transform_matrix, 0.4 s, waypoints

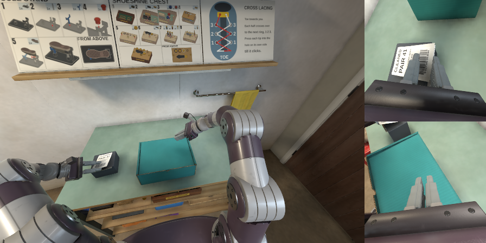R 511 -76 183, 23 73 -64, 95 -30 1, 9. L 450 361 106, 39 -67 -63, -90 -11 -43, 26. Base. Camera 24 -15 703, 76 -14 -64, -18 -98 0
right matrix: 0.186 0.954 0.233 0.511 0.613 -0.298 0.731 -0.076 0.768 0.007 -0.641 0.183; gripper: 0.009
left matrix: -0.217 -0.895 0.390 0.450 -0.734 -0.113 -0.669 0.361 0.643 -0.431 -0.632 0.106; gripper: 0.026
base: 0.000 0.000 0.000

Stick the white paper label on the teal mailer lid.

right matrix: 0.187 0.954 0.232 0.512 0.613 -0.298 0.731 -0.076 0.767 0.006 -0.641 0.182; gripper: 0.010
left matrix: -0.216 -0.895 0.390 0.452 -0.735 -0.114 -0.669 0.360 0.643 -0.431 -0.633 0.106; gripper: 0.001
